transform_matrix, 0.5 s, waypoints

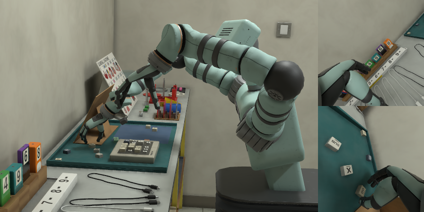R 685 -240 39, 14 -31 -94, 91 41 0, 35, tips 13 15 104, 17 63 105, 3 63 105. L 439 349 316, 0 0 -100, -100 0 0, 81, tips 13 10 103, 18 -89 104, 3 -90 105. Base. Camera 278 1694 616, 8 -97 -22, -100 -9 3
right matrix: -0.387 0.911 0.144 0.685 0.856 0.413 -0.311 -0.240 -0.343 0.003 -0.939 0.039; gripper: 0.035; thumb: 0.013 0.015 0.104; index: 0.017 0.063 0.105; middle: 0.003 0.063 0.105
left matrix: 0.001 -1.000 -0.002 0.439 -1.000 -0.001 -0.002 0.349 0.002 0.002 -1.000 0.316; gripper: 0.081; thumb: 0.013 0.010 0.103; index: 0.018 -0.089 0.104; middle: 0.003 -0.090 0.105
base: 0.000 0.000 0.000

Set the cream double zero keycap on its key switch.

right matrix: -0.380 0.914 0.140 0.685 0.859 0.405 -0.312 -0.241 -0.342 0.002 -0.940 0.025; gripper: 0.036
left matrix: 0.001 -1.000 -0.002 0.439 -1.000 -0.001 -0.003 0.349 0.003 0.002 -1.000 0.316
